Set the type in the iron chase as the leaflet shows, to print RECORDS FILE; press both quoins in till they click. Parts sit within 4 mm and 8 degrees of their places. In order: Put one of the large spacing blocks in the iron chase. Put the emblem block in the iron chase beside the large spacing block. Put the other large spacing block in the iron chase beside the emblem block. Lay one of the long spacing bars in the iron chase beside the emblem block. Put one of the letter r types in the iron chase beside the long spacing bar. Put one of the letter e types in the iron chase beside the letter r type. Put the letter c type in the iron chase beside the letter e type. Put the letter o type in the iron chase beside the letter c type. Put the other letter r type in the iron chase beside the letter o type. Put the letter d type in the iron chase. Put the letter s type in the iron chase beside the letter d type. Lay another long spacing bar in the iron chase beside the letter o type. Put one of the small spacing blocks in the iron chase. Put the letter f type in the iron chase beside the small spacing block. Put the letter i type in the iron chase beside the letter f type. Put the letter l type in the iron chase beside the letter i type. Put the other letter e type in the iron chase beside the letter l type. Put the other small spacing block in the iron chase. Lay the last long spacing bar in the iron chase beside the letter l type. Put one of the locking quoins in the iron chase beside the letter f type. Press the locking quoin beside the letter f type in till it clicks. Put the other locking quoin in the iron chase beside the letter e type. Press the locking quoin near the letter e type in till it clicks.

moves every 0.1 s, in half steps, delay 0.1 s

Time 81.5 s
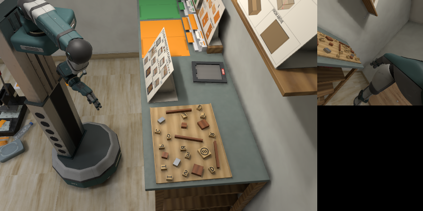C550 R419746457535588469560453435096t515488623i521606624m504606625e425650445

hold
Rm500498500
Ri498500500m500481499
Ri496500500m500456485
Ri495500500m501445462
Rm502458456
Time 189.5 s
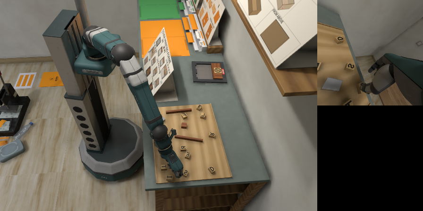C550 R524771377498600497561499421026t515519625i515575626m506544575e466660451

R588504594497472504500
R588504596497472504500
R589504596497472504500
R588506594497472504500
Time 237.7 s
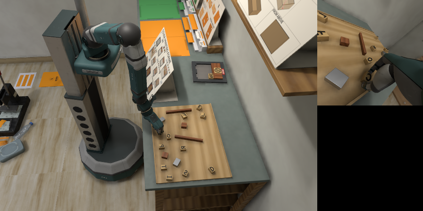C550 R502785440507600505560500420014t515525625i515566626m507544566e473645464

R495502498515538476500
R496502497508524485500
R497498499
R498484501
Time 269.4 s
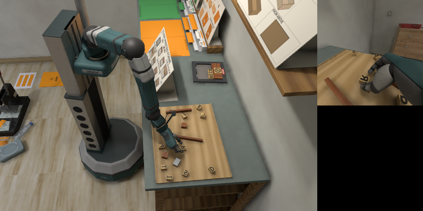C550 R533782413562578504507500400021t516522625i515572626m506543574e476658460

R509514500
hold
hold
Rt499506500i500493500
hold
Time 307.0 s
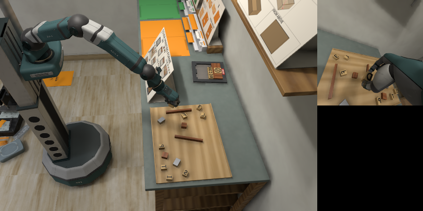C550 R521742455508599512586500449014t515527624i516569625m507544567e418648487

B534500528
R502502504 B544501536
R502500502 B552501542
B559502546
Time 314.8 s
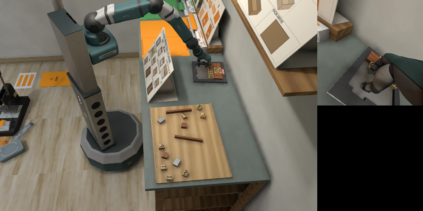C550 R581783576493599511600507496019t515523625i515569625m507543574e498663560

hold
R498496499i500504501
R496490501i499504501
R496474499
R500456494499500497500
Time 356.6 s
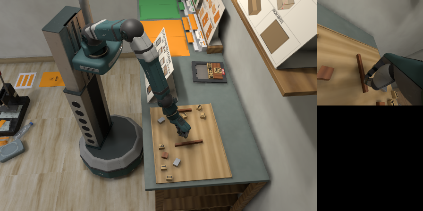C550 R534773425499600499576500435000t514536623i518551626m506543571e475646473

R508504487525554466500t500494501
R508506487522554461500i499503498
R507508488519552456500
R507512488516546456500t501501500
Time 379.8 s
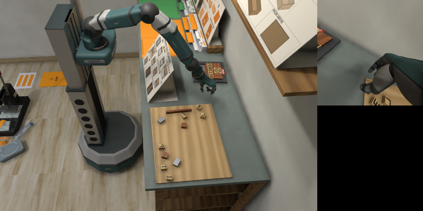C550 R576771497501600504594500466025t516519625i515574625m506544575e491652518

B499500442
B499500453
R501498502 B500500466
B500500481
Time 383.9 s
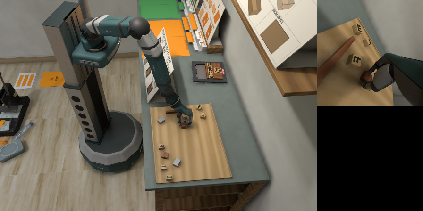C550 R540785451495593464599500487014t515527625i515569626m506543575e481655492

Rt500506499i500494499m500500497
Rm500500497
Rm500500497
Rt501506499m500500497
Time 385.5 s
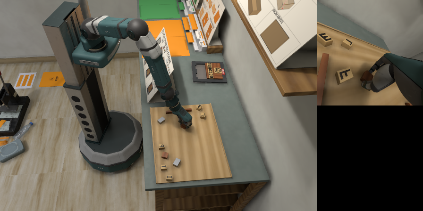C550 R540785451503600503578500437014t515527624i515568625m506544566e479655490

R494502499515530483500
R497500499507516493500
R499490498
R499476498500500500500
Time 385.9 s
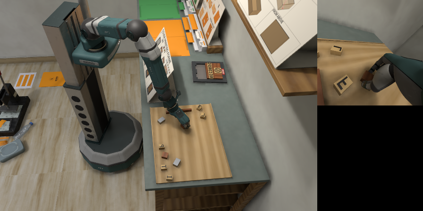C550 R540785451516598513562500421014t516527624i515568625m506544566e479656489

R500462500495490503500
R504452502487474513500
R523454521486466516500t499506499i501494499
R551460555492470510500
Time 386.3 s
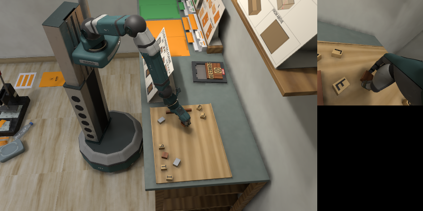C550 R540778451511599509568499427014t516527624i515568625m506544566e477650490

R572464580498476504500
R579464588500478500500
R579466588500480500500
R579466588500480500500
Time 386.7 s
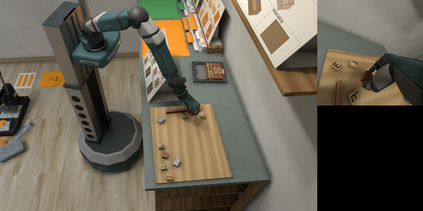C550 R553770465505600507581500442014t514527625i515568625m506544566e481645500

R580464589500480500500
R580464589500480500500
R567476595500480500500
R543498606500480500500
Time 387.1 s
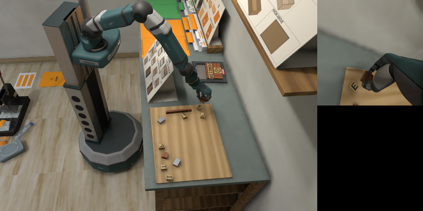C550 R569762483503600507589500455014t514527625i515568625m506544566e485644510

R523514616500480500500
R511524618499480498500
R507528621499480498500
R505528622500480500500
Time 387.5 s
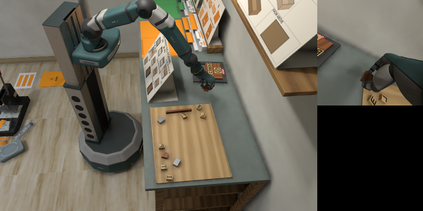C550 R575764506502600507595500469014t514527625i515568625m506544566e489646521

R505528622500478500500
R505526622500478500500
R505526622500480500500
R505528622500480500500
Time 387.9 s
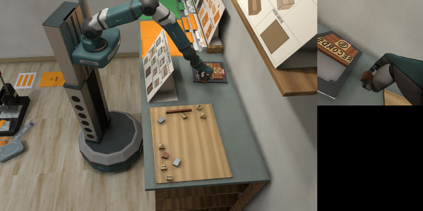C550 R577770532501600507599500485014t514527625i515568625m506544566e492649532

R505522594500484500500
R502510548
hold
Rt501506499
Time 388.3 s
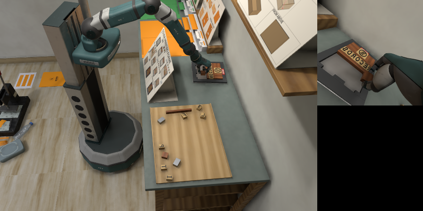C550 R577774550500600507600500496014t514527625i515568625m506544566e494653541

hold
R498506501502502499500t502509498i502491498
R498516501506506499500t502510498m500501498
R499518498507508500500i501490498
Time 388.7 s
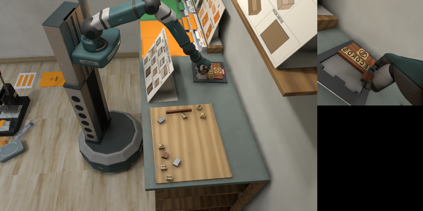C550 R577775551500600508600500495014t515527625i515568625m506544566e494653541

R500510500m500501498
R500502500
Rm500500499
hold
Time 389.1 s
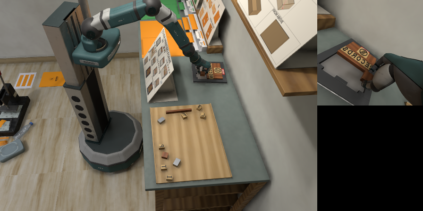C550 R577777551501599510600500492014t516527625i515568625m506545564e495655541

R501500497500500500500
hold
R500500500
hold
R500506500500498500500
R500516500497496499500t500510498
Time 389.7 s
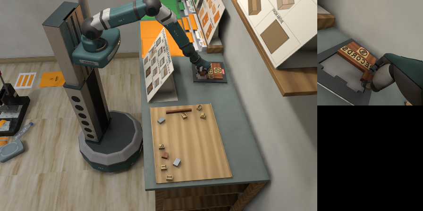C550 R577777551501599510600500492014t516527625i515568625m506545563e495655541

R500526500496494500500
R499528498497494502500
R501522497497496502500
R500514496
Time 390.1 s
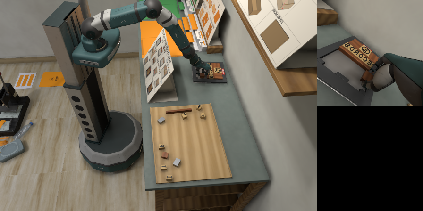C550 R577782551500600508600501495014t515527625i515568625m506545563e496659541

R500508496
R500504496
hold
hold
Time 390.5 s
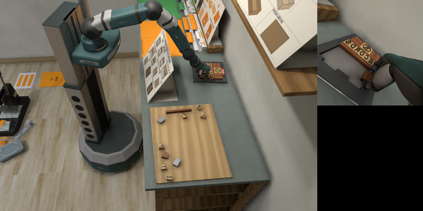C550 R577784550499600507600501496014t515527625i515568625m506545563e496661541

Rt500507498i502493498
Rt500502499i501497499
Rt500499500i500501500
Rt500497500i499503500
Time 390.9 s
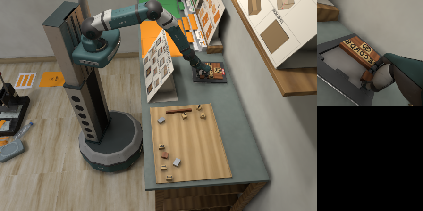C550 R577784550499600507600501496015t516527625i515568625m506545563e496661541

Rt500496500i499505500
hold
Rt500496500i500502500
hold
R499500498t500496500i500502500
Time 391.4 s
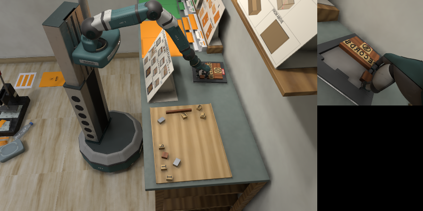C550 R577784549499600507600501496018t516524624i515571625m506545563e496661541

Rt500495501
R499498498i500503501
R498498501t499495501
R498496501t499495501
R498490501t499494501i500502500
R497484499499500498500
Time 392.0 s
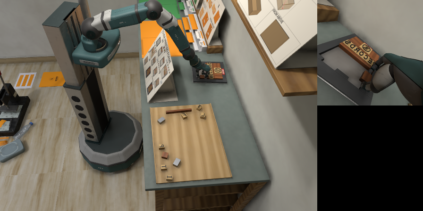C550 R577783549499600507600501496020t516523625i515573626m506545563e496660541

R499478498t500498500i500499500m500499503
R499478498t500502499i500498500m500500506
R489484502499500503500t500503499m500498507
R476490503499500510500t500503499m500500506
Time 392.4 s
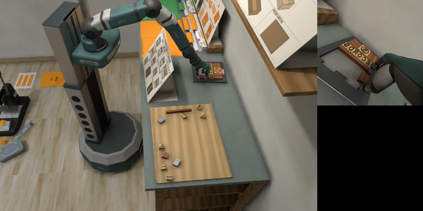C550 R577780549500600507600500496024t515519625i515573626m506544566e495657541

R459492502498500523500i500499500m500500502
R449492501499500532500m500500502
R458500500499500524500m500500502
R475512502
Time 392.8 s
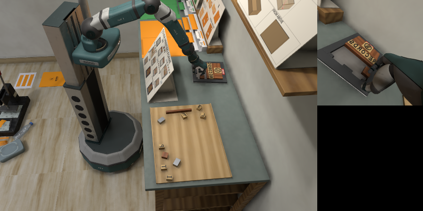C550 R568778550486599506599514496020t515522624i515572626m506543571e493652541

R488522500m500500502
R498524501
R512514500
R523504500
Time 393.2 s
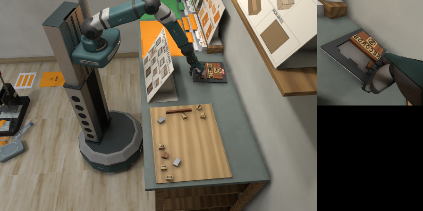C550 R565781550481598506598519496020t515522624i515572626m507543573e494653541

R529500498m500501501
R527500497
R516500499
hold
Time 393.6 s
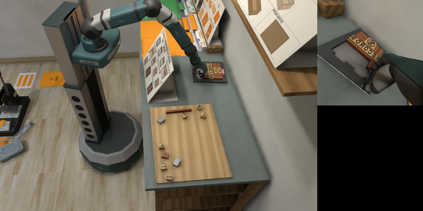C550 R570782550481598506598519496020t515522624i515572626m507543574e495657541

Ri500501500
hold
Ri500502499
R497496499
R494488499
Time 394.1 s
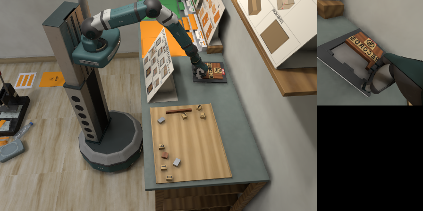C550 R571782550481598506598519496019t515522624i515570625m507544575e495658541

R496472500i500501500
R499458494501500497500i500500501
R499452468497500480500
R497454443494500464500
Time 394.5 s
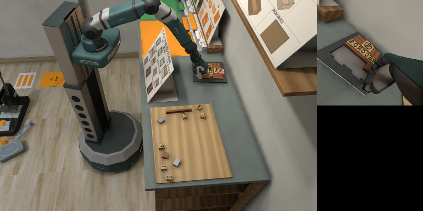C550 R570775548484599505599516496020t515522624i515572625m507544575e494653541

R496472455495500473500i500499500
R498490482498500489500
hold
hold
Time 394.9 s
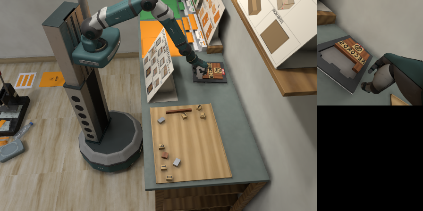C550 R570770541500600503600500496020t515522624i515572626m507544575e491646537

hold
hold
hold
R500502500
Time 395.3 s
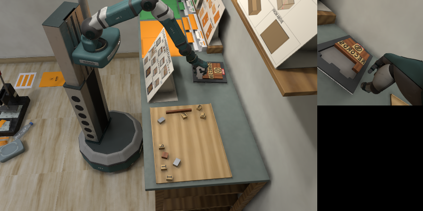C550 R571770541500600503600500496020t515522624i515572626m507544575e491646537

R500502500
hold
hold
R537468522500496500500
R574436543500492500500
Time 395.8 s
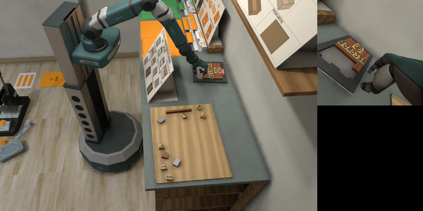C550 R571770541500600503600500496020t515522624i515572626m507544575e491646537

R590422552500490500500
R590424552500492500500
R590422552500492500500
R583426550499494498500
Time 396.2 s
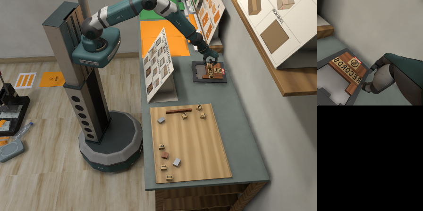C550 R588756551500600503600500502020t515522624i515572626m507544575e491647541

R551454532501496497500
R516484511
R501498502
hold
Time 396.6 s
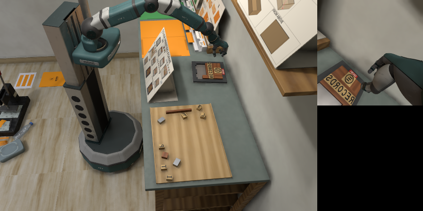C550 R599746558500600503600500505020t515522624i515572626m507544575e493652544

R500500500500500500500 B499500499
R500500500 B492500494
B479500483
B465501471
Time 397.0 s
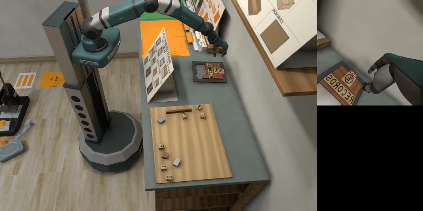C550 R599746557500600503600500505020t515522624i515572626m507544575e492652544

R494494499 B453502462
R496498498 B445502456
R497500500 B441502455
B442502454
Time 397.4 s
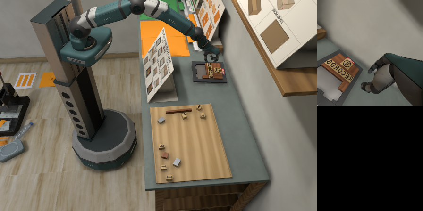C550 R581746541500600503600500494020t515522624i515572626m507544575e474652539

B447502458
B457502465
B469501476
B484501489
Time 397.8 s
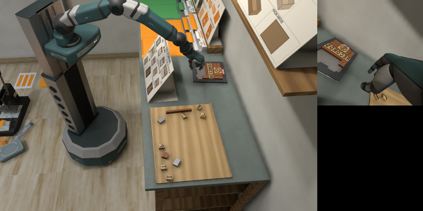C550 R558745525501600503598499482020t515522624i515572626m507544575e452652537

R504502501 B499500494
B514500489
B527500477
R503504494 B539499465
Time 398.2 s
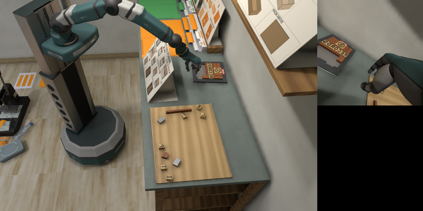C550 R555745520501600503598499478020t515522624i515572626m507544575e449652535

B549498454
R501502496 B557498448
B562497446
B563497444
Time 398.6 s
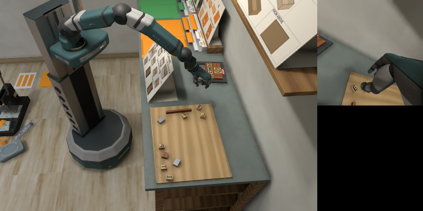C550 R566745485501600502594500466020t515522624i515572626m507544575e463652513

B561497446
B556498451
B548498458
B537499467
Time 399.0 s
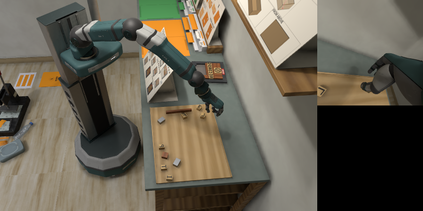C550 R574746437501600502588500452020t515522624i515572626m507544575e476652482

B525499478
R498496504 B512500489
R500496506
hold
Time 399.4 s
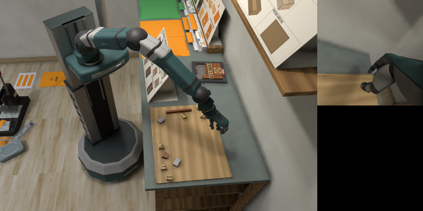C550 R574746416502600503584500445020t515522624i515572626m507544575e480652468

hold
R500502496
hold
hold
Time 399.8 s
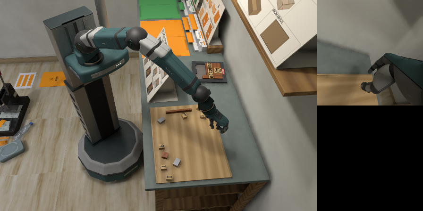C550 R574746416502600502584500446020t515522624i515572626m507544575e480652468

R471520534513518490500t500498500i500502500
R442542565525536480500
R427550580528542474500
R429550581526540474500
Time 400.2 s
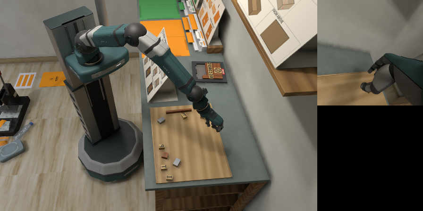C550 R569750424510599510576499435022t515521624i515573626m507544575e478646470

R429554581526536474500
R429554581524532473500
R430552584521528470500
R430552584519524469500
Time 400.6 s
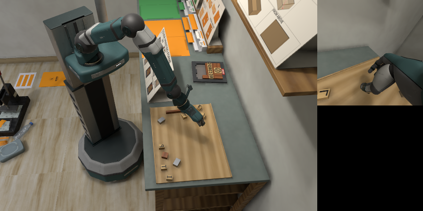C550 R554761441534591522555499417023t515521624i515573626m507544575e476640474

R430556584517518468500
R436556580517514468500
R450558564512510475500
R467556545509504482500
